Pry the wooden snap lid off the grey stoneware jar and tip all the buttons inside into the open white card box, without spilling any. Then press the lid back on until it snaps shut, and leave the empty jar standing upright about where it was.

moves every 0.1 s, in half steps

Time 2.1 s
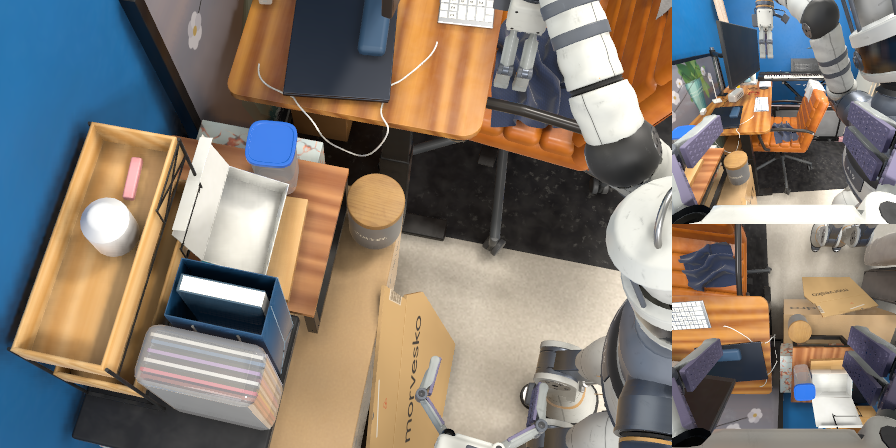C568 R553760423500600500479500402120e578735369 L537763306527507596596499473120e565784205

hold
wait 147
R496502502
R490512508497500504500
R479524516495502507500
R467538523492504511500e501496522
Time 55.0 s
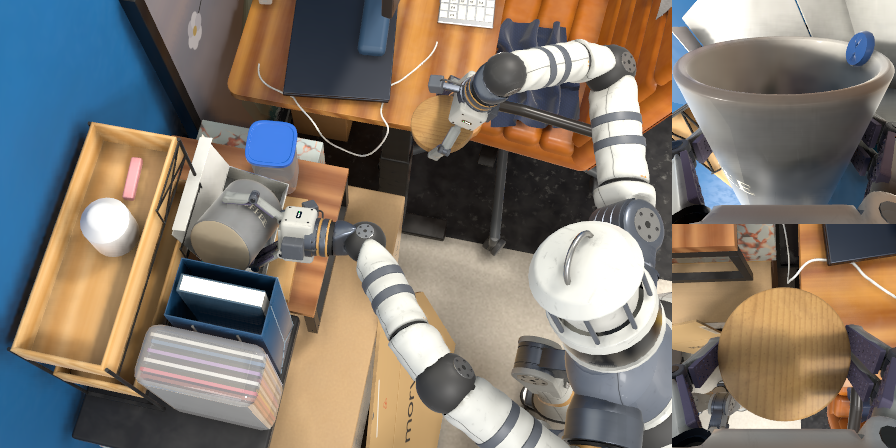C568 R533844435464593509524500597113e607826453 L441825379401504514496585447110e528812312

L508492518472502504500
L510494518472502504500
L510496518473500506500e506516515
L509494513477500504500
L505496509485500502500
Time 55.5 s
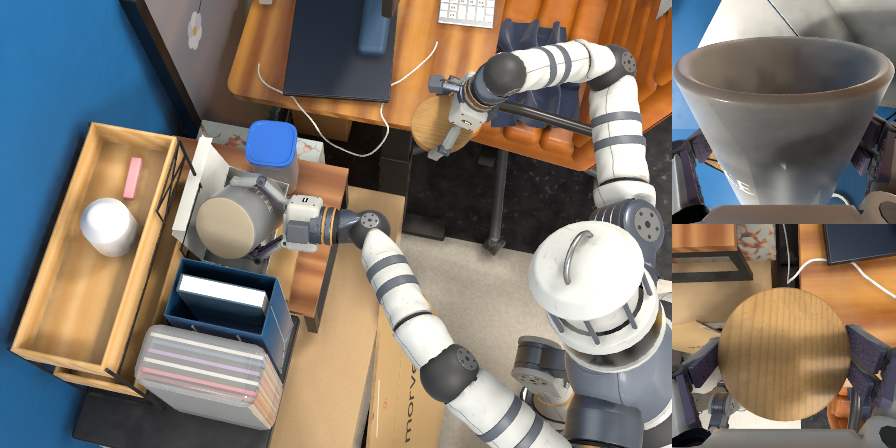C568 R533844435464593509524500597113e607826453 L444825384401504513493569428110e530815316

L502494504492500502500
hold
L502496499
hold
hold
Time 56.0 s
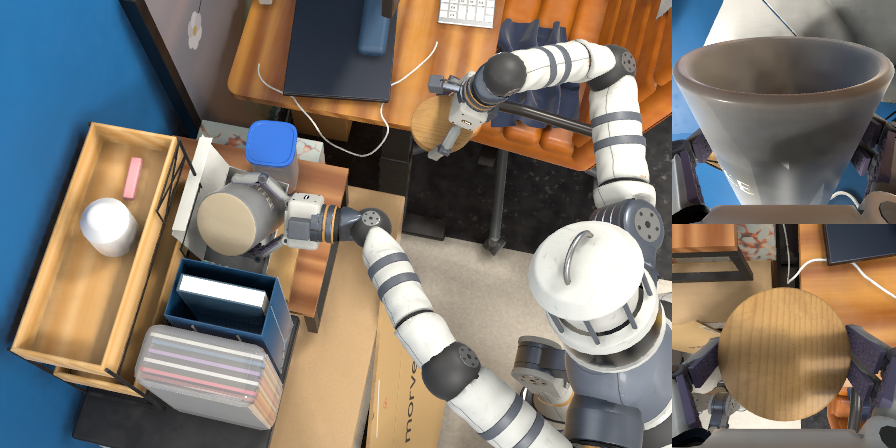C568 R533844435464593509524500597113e607826453 L444824385401504513492567426110e531815317

hold
hold
hold
hold
hold
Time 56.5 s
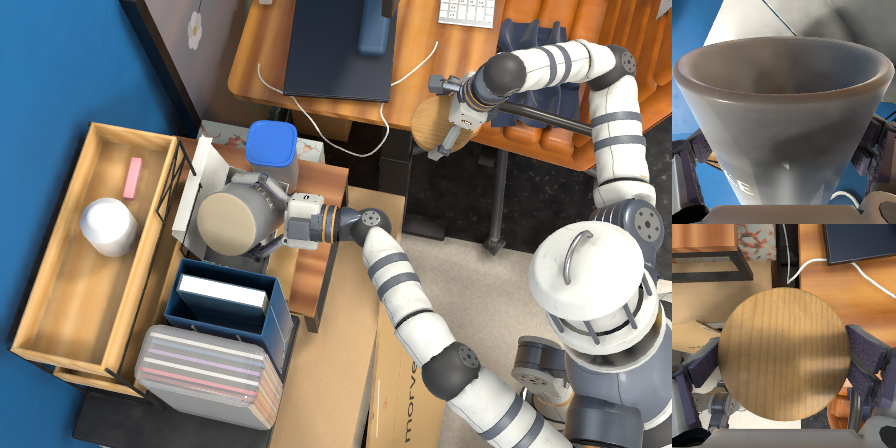C568 R533844435464593509524500597113e607826453 L444824384401504513492567426110e531815317

hold
L500496496506500499500
L497498490515500498500
L494500485526500497500
L494502481532500496500
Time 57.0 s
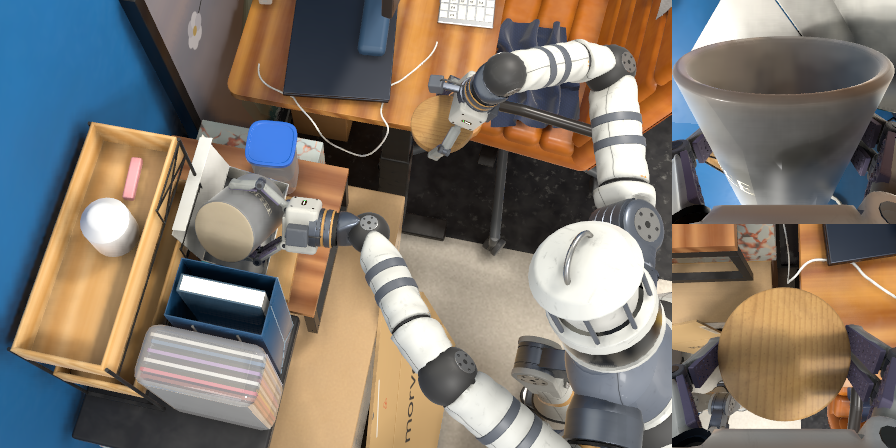C568 R533844435464593509524500597113e607826453 L443825382401503514493577436110e529815314

L492500477536498494500
L491500475536498494500
L492502477537500493500
L494502481538500495500
L498498485538500495500
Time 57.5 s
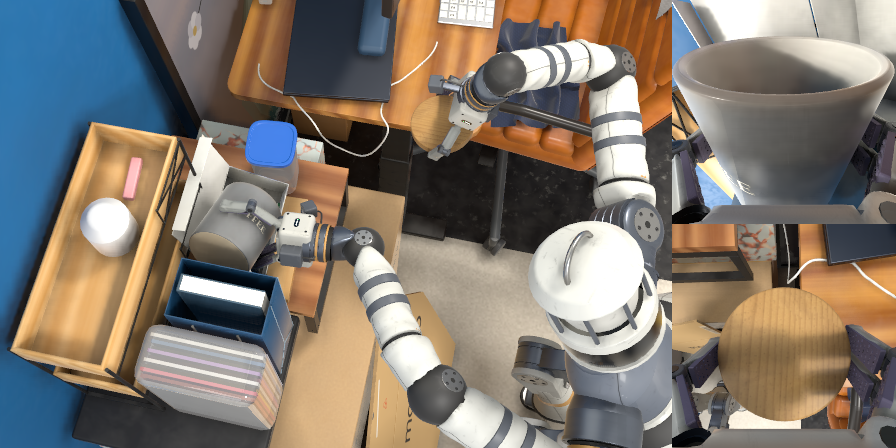C568 R533844435464593509524500597113e607826453 L441826377401504515498594466110e525814308

L500498488537502493500
L500498488537502493500
L501498490537502493500
L502498492537502493500
L502496492537502493500
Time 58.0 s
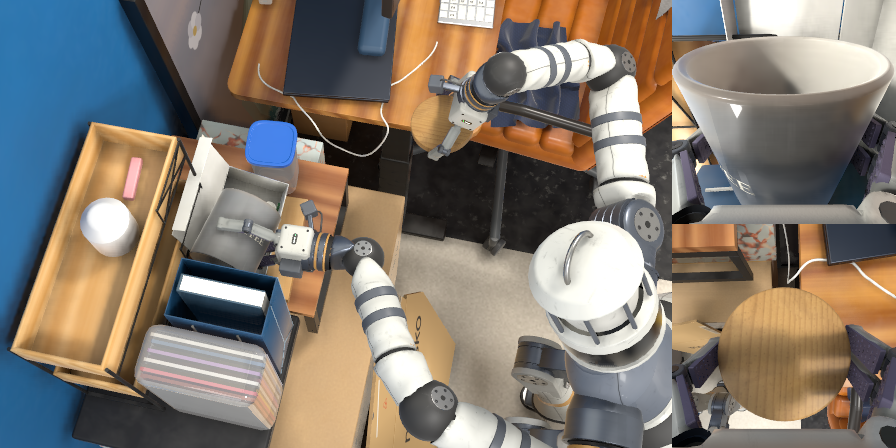C568 R533844435464593509524500597113e607826453 L441826374402505518505600501110e522814302

L505496497536506491500
L510494501535508490500
L514496508534512488500
L517494514534514488500
L522494515533512486500
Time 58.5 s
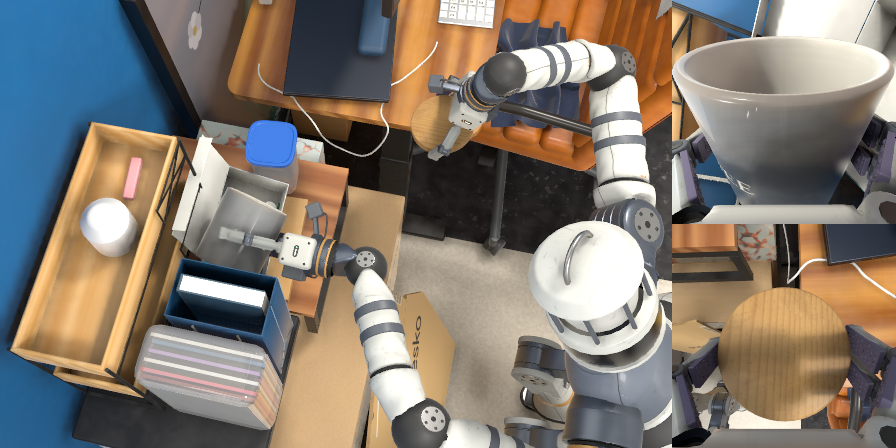C568 R533844435464593509524500597113e607826453 L444826376405508529517593532110e519815295

L532496517532512484500
L551500518532512483500
L568504520530510479500
L582508525527510478500
L589512529526510477500
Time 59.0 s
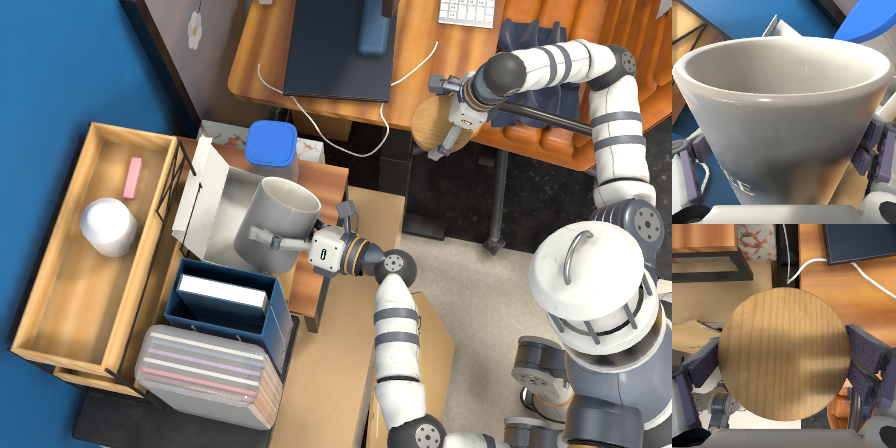C568 R533844435464593509524500597113e607826453 L461827381410515541537576554110e518816290

L593522536526510477500
L597528543526510477500e498526522
L598536549526510477500
L596540550524508478500
L595544552522508481500
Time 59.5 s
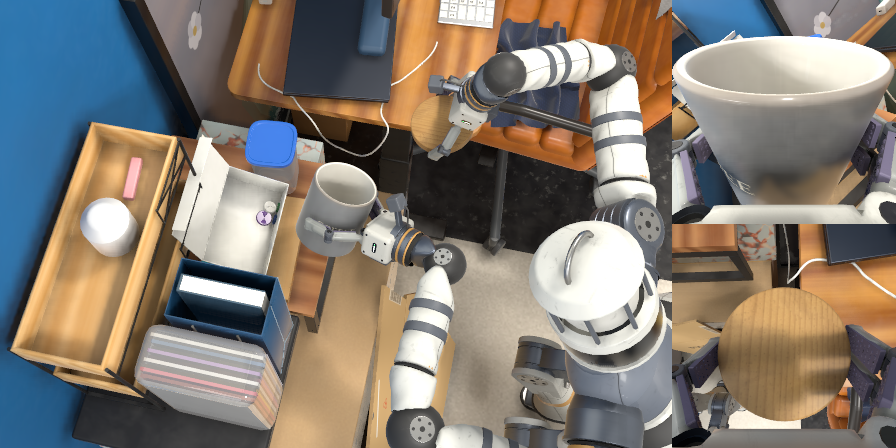C568 R533844435464593509524500597113e607825453 L485836392418522552555551566110e517822295

L593544553522508481500
L591552553521510479500
L581558551521510479500
L564574549523510480500
L546588546522508481500
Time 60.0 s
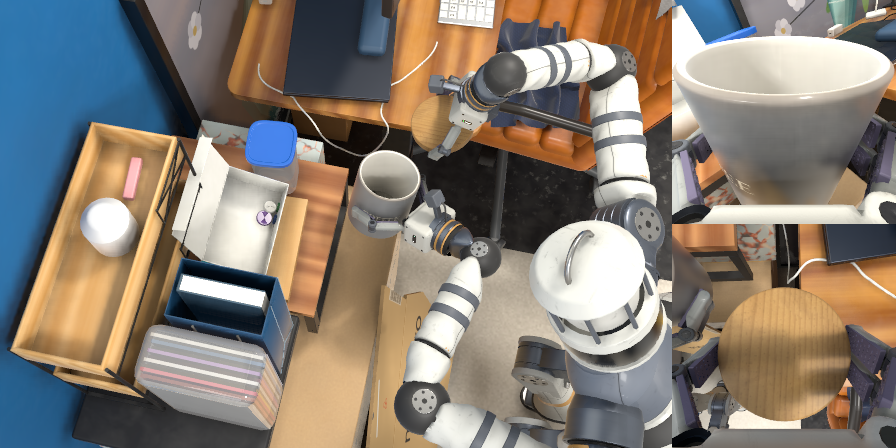C568 R533844435464593509524500597113e607825453 L504850405425524562566528569110e521835307

L521600539520508482500
L504604532518508483500
L491608525516508484500
L489604522515508485500
L487596518511506487500
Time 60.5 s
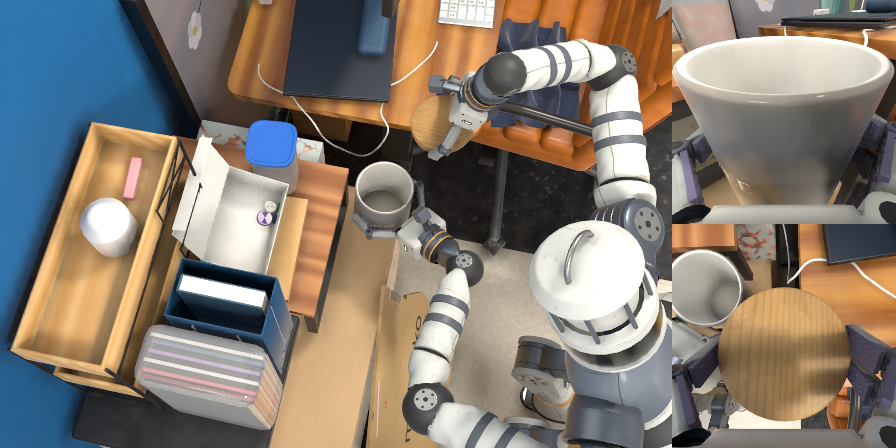C568 R533844435464593509524500597113e607825453 L505880414433522571573504568110e525855309

L486584512507504492500
L488572507503502496500
L489560501
L493546499
L495536498
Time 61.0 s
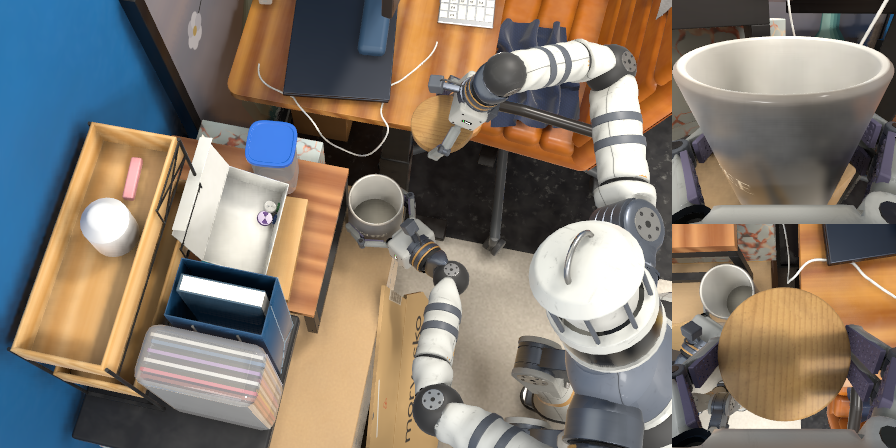C568 R533844435464593509524500597113e607825453 L502897416435522572574500567110e530866310

L497526499
L500516500
L502506499
hold
hold
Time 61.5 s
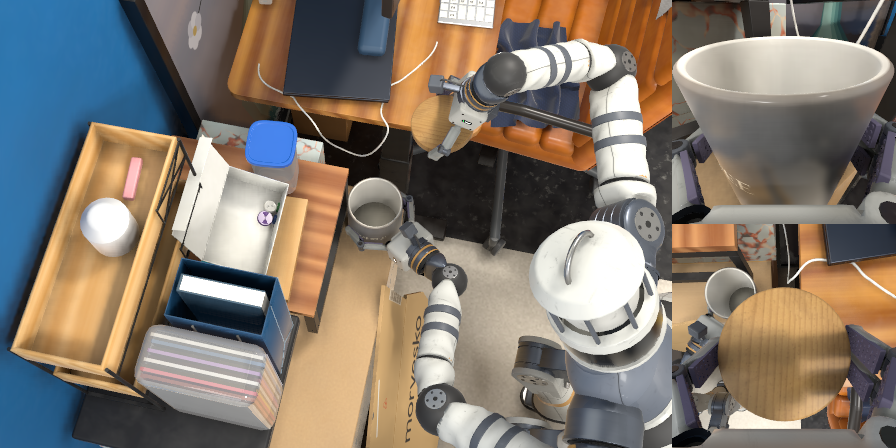C568 R533844435464593509524500597113e607825453 L501900416435523572574500567110e531868310

hold
hold
hold
hold
hold
hold
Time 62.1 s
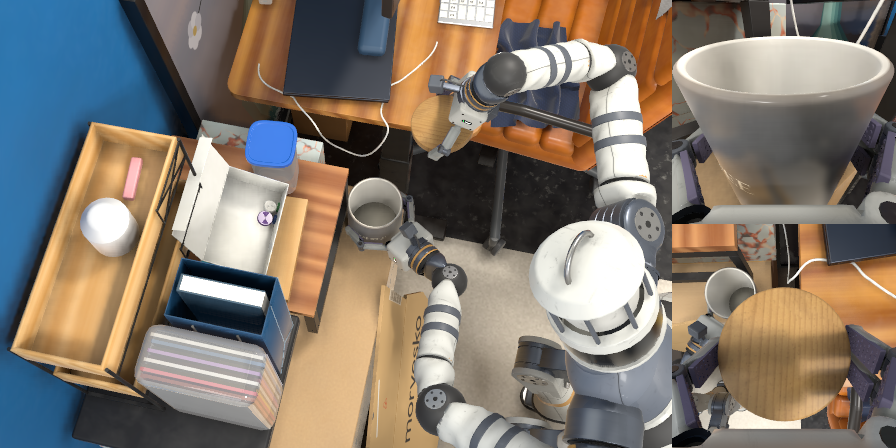C568 R533844435464593509524500597113e607825453 L501900416435523572574500567110e531868310

hold
hold
hold
hold
hold
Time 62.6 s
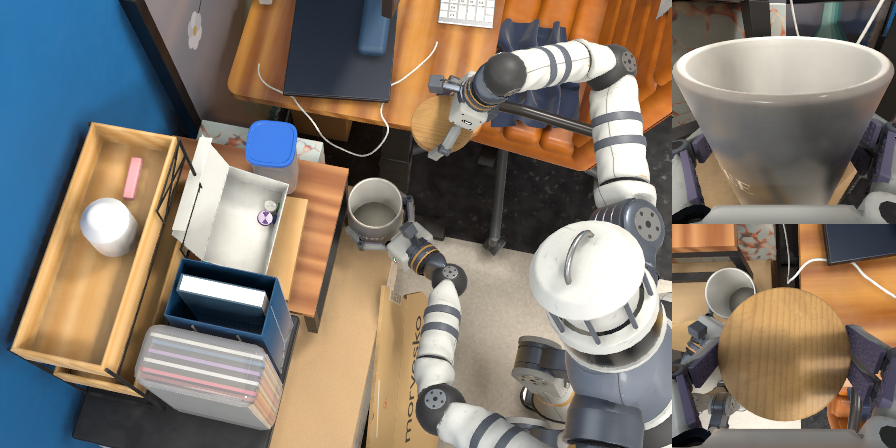C568 R533844435464593509524500597113e607825453 L501900416435523572574500567110e531868310

hold
hold
hold
hold
hold
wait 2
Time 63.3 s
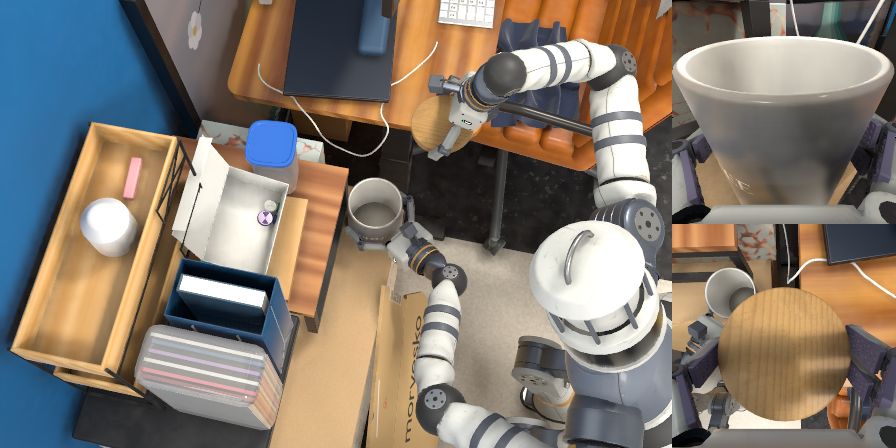C568 R533844435464593509524500597113e607825453 L501900416435523572574500567110e531868310

hold
hold
hold
hold
hold
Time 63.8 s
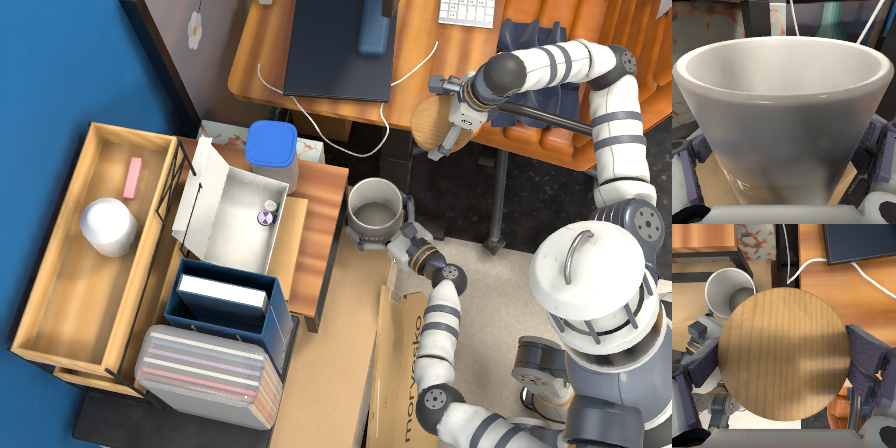C568 R533844435464593509524500597113e607825453 L501900416435523572574500567110e531868310

hold
hold
hold
hold
R490510490501500502500
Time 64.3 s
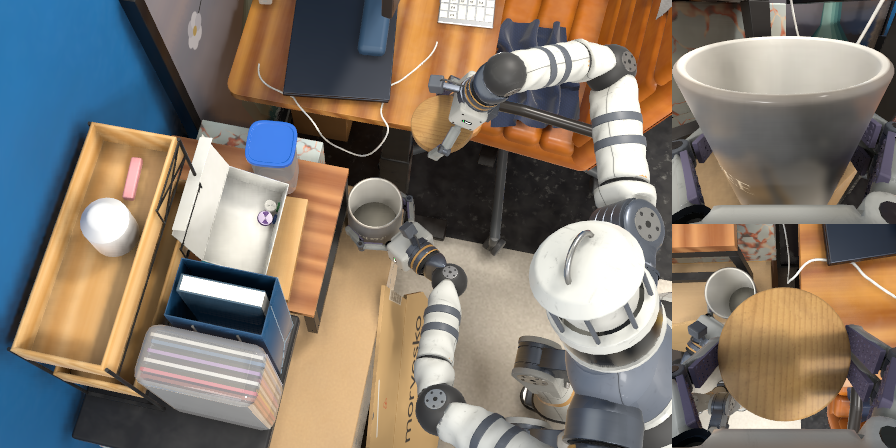C568 R533844435464593509524500597113e607825453 L501900416435523572574500567110e531868310

R477524479500500504500
R460540465501500506500
R447552454502498508500
R439560447501500511500
R437562444501500511500
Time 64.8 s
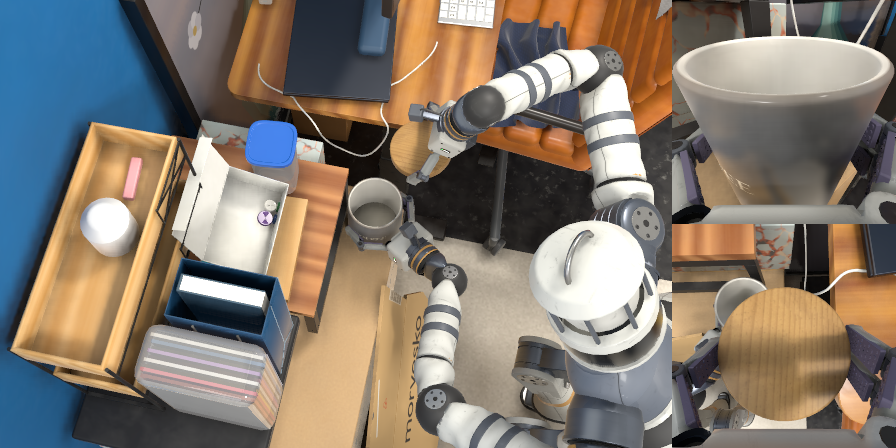C568 R522855426460591511525499597113e600825453 L501900416435523572574500567110e531868310

R436564442502498512500
R438562445502498512500
R446558457
R458552469499500507500
R468546483
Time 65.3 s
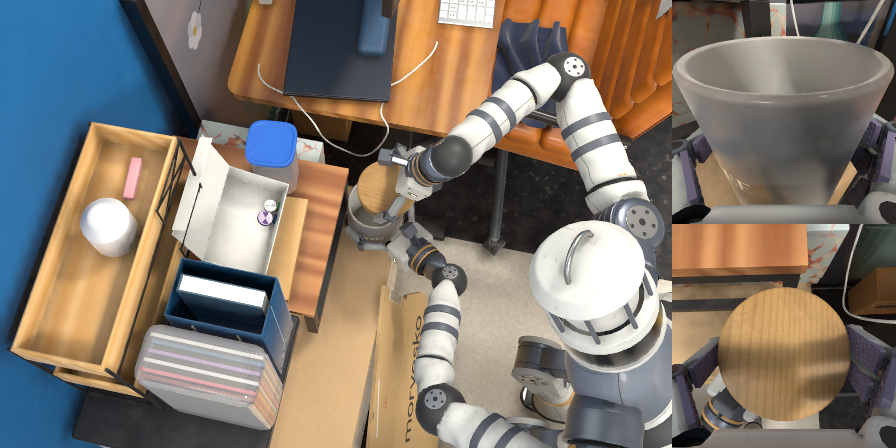C568 R507871414453588512524499597113e586827450 L501900416435523572574500567110e531868310

R477540495
R482534501
R487528501
R492516502 L502498499500500500500
hold
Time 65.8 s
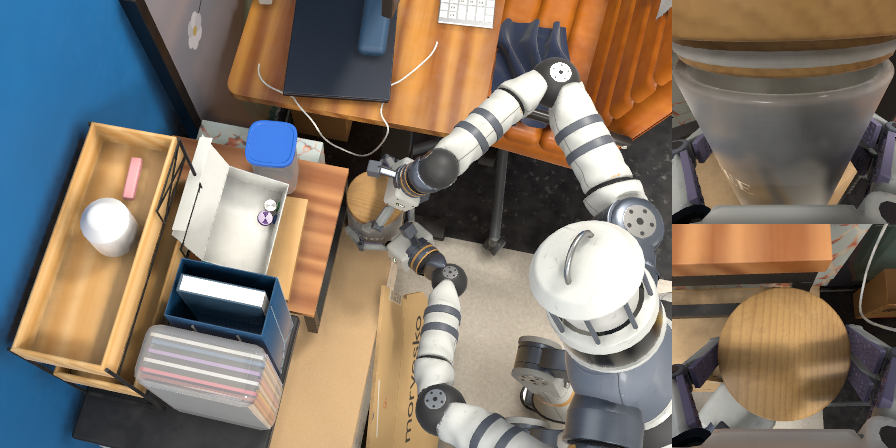C568 R502880414452587512524500597113e583829449 L501900416435522572574500567110e531868310

hold
hold
L500498500
hold
R500500500501500502500
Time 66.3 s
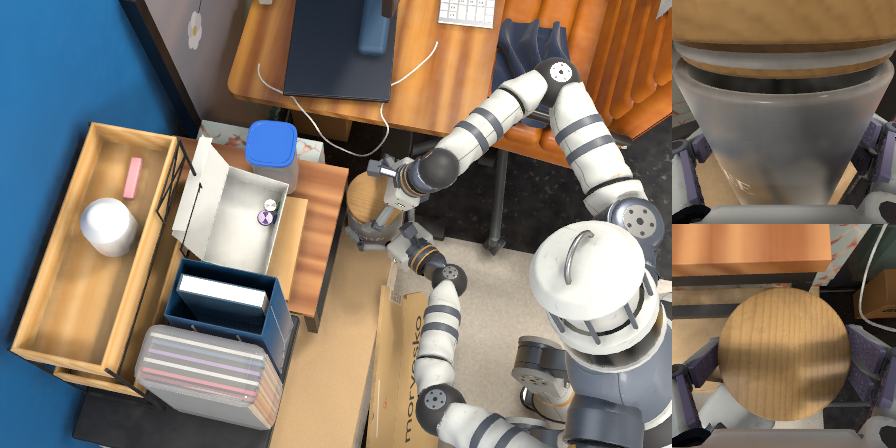C568 R502880414452587512524500597113e583829449 L501900416435522572574500567110e531868310

R501500497501498502500
R501500497501498502500
hold
R500502500
R502506499
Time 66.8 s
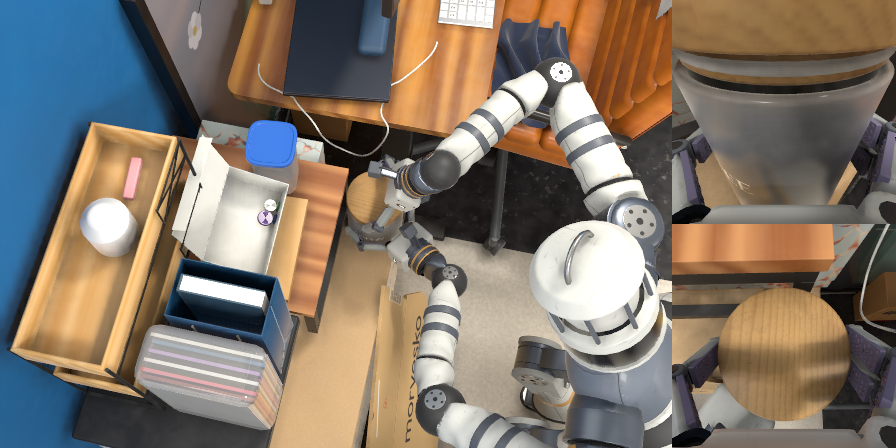C568 R502880414451586512524500597113e583829449 L501900416435522572574500567110e531868310

R502510499
R500512500
R500514500
R500514500
R502512499e500510500
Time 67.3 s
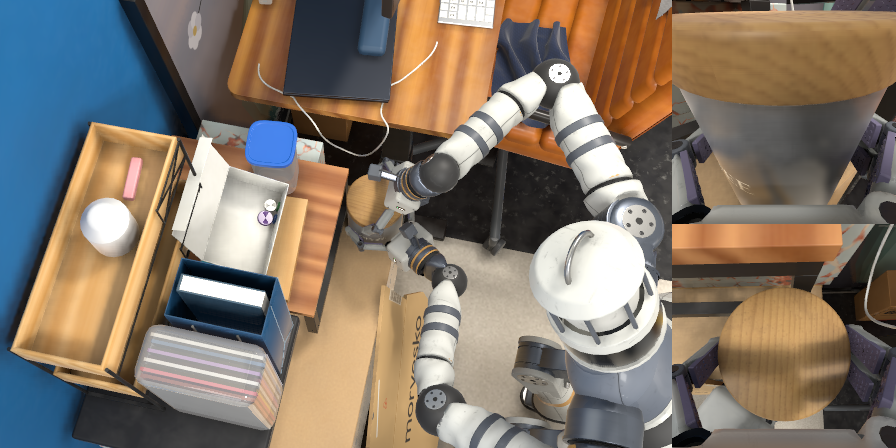C568 R502883413451586512524500597113e583830449 L501900416435522572574500567110e531868310

R502512499e501510502
R502514499e501510502
hold
hold
R502508499
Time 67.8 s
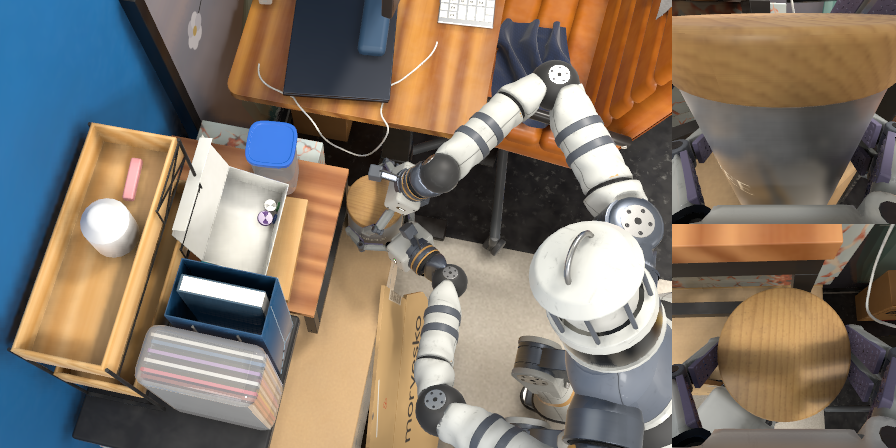C568 R502884413450586512524500597113e583832449 L502901416435523572574500567110e531868310

hold
R502506499
hold
hold
hold
R502508499502500499510
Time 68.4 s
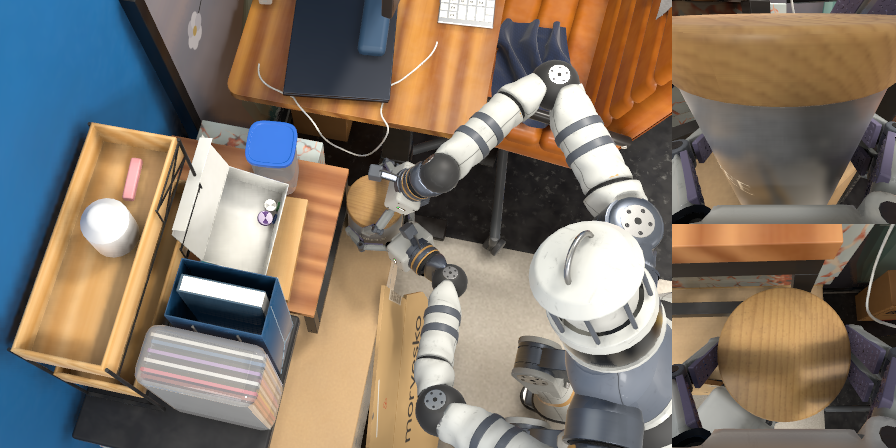C568 R502884413450586512524501597113e583832449 L502900416435523572574500567110e531868310

hold
hold
hold
hold
hold
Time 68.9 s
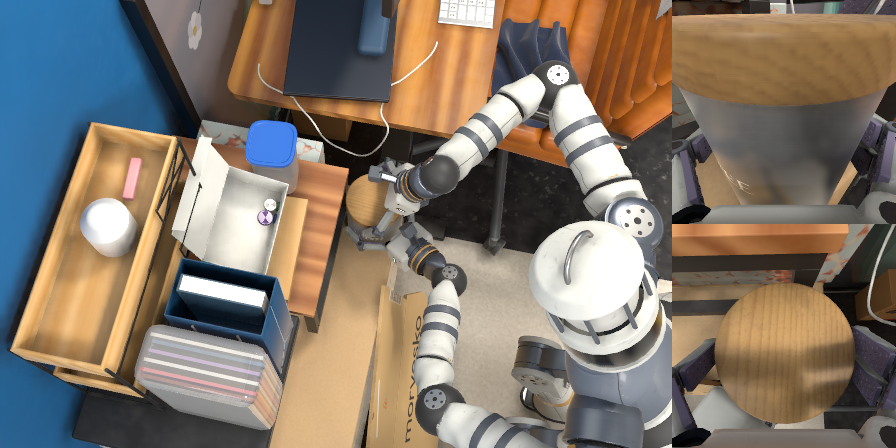C568 R502885413451586512524500597120e583832449 L501900416435522572574500567110e531868310

hold
hold
hold
hold
hold
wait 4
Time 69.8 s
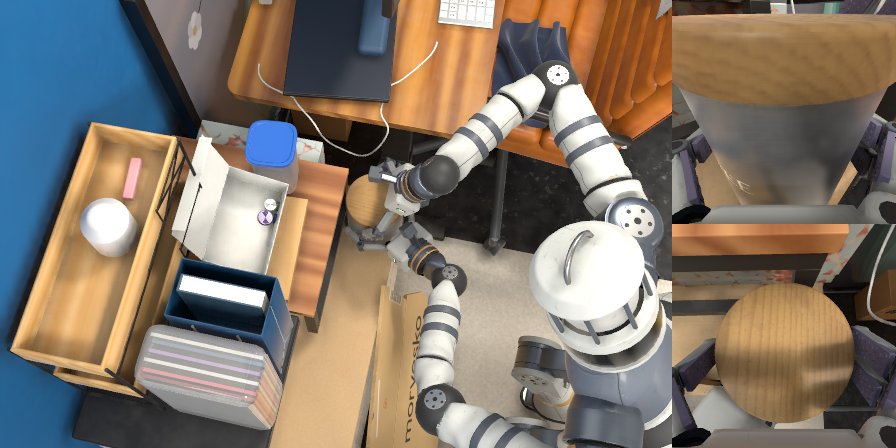C568 R502885413451586512524500597120e583832449 L501900416435522572574500567110e531868310

hold
hold
hold
hold
hold
hold
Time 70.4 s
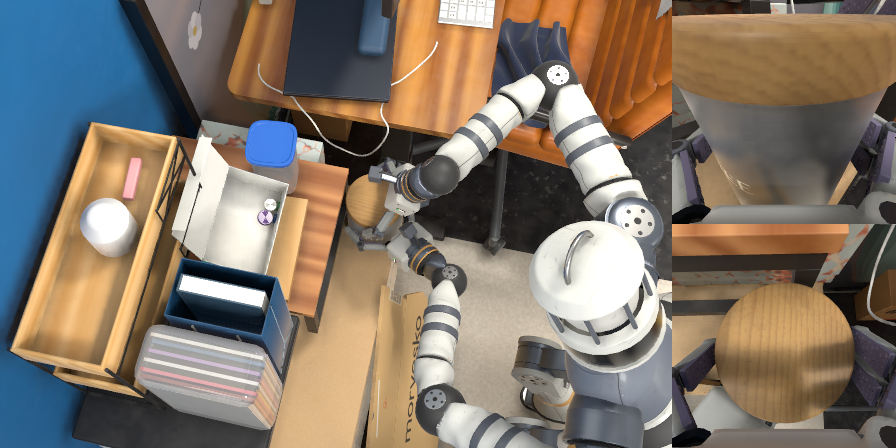C568 R502885413451586512524500597120e583832449 L501900416435522572574500567110e531868310

hold
hold
hold
hold
hold
hold
